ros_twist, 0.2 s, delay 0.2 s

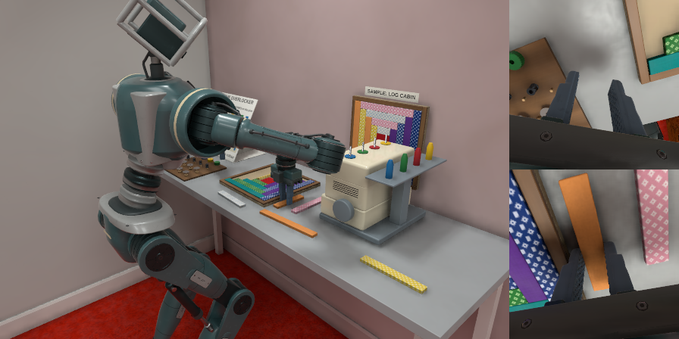R 369 -180 18, 0 -1 -100, -2 -100 1, 23. L 356 186 92, 0 0 -100, -54 -84 0, 34. Base. Camera -467 -1073 610, 57 73 -36, 78 -63 -3

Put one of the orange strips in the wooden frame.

right_twist: {linear: {x: 0.025, y: 0.046, z: 0.135}, angular: {x: 0.00, y: 0.00, z: 0.00}}
right_gripper: {position: 0.000}
left_twist: {linear: {x: -0.132, y: 0.034, z: 0.044}, angular: {x: 0.16, y: 0.19, z: -0.57}}
left_gripper: {position: 0.034}
cmd_vel: {linear: {x: 0.000, y: 0.000}, angular: {z: 0.00}}
